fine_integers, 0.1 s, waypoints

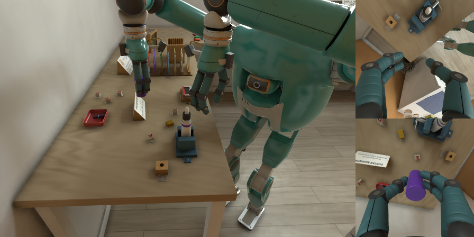R 548 -197 211, 1 0 -100, 40 92 0, 22, tips 0 -20 146, 12 18 146, -12 19 146. L 494 27 230, 1 -1 -100, -100 -5 -1, 44, tips 0 31 145, 12 -30 146, -12 -30 146. Base. Camera 867 296 501, -57 -59 -58, -72 69 0
54810,-19665,21141,6458,30691,16,2166,0,-1999,14551,1151,1809,14601,-1151,1946,14617,49375,2733,22983,-22710,21692,-132,4413,0,3106,14540,1152,-3027,14628,-1152,-3006,14635,0,0,0

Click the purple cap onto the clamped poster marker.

50912,-13379,21595,5825,30839,21,739,0,-922,14155,1152,932,14306,-1151,962,14359,50928,9511,23570,-24759,19230,-26,4434,0,3101,14547,1152,-3055,14635,-1151,-3019,14628,-9,2,0
